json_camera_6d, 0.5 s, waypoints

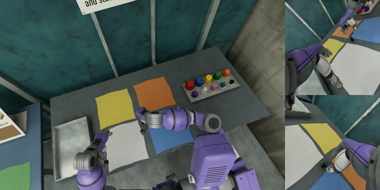R -1 150 947, 8 46 88, -63 -66 40, 25, tips 15 19 124, 15 75 125, 6 44 75, -10 40 66. L -191 268 834, 8 46 88, -13 88 -45, 96, tips 15 12 123, 21 -106 124, 4 -106 125, -13 -107 122. Base. Camera 989, -8 -46 -88
{"right": {"position": [-0.001, 0.150, 0.947], "rotation": [-0.773, 0.589, -0.238, -0.630, -0.665, 0.401], "gripper": 0.025, "thumb": [0.015, 0.019, 0.124], "index": [0.015, 0.075, 0.125], "middle": [0.006, 0.044, 0.075], "ring": [-0.010, 0.040, 0.066]}, "left": {"position": [-0.191, 0.268, 0.834], "rotation": [0.988, 0.079, -0.130, -0.130, 0.884, -0.450], "gripper": 0.096, "thumb": [0.015, 0.012, 0.123], "index": [0.021, -0.106, 0.124], "middle": [0.004, -0.106, 0.125], "ring": [-0.013, -0.107, 0.122]}, "base": [0.000, 0.000, 0.000]}

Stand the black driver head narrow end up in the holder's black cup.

{"right": {"position": [0.000, 0.159, 0.963], "rotation": [-0.772, 0.589, -0.239, -0.631, -0.664, 0.401], "gripper": 0.020, "thumb": [0.015, 0.021, 0.124], "index": [0.015, 0.072, 0.125], "middle": [0.006, 0.043, 0.074], "ring": [-0.010, 0.040, 0.067]}, "left": {"position": [-0.191, 0.268, 0.834], "rotation": [0.988, 0.079, -0.130, -0.130, 0.883, -0.450], "gripper": 0.096, "thumb": [0.015, 0.012, 0.123], "index": [0.021, -0.106, 0.124], "middle": [0.004, -0.106, 0.125], "ring": [-0.013, -0.107, 0.122]}, "base": [0.000, 0.000, 0.000]}
